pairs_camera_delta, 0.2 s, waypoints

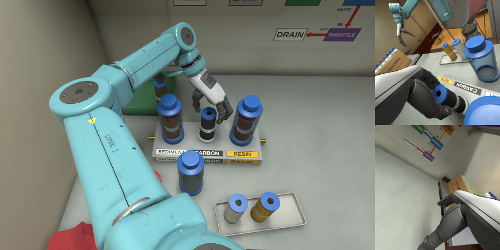R 523 119 406, 2 58 82, 53 -70 48, 96, tips 15 -12 123, 21 106 124, 4 106 125. L 62 -32 647, 3 57 82, -85 -42 32, 56, tips 15 -11 125, 21 -82 125, 4 -83 125. Base. Camera 671, -2 -58 -82

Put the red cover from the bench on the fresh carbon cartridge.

R: position x=+0 y=+0 z=+0 | L: position x=-3 y=-19 z=-29 rotation rx=+0.0 ry=-0.1 rz=+0.0 grip=+1 thumb thumb_x=+0 thumb_y=+0 thumb_z=+0 index index_x=+0 index_y=+1 index_z=+0 middle middle_x=+0 middle_y=+0 middle_z=+0 | base forward=+0 left=+0 turn_left=+0.0
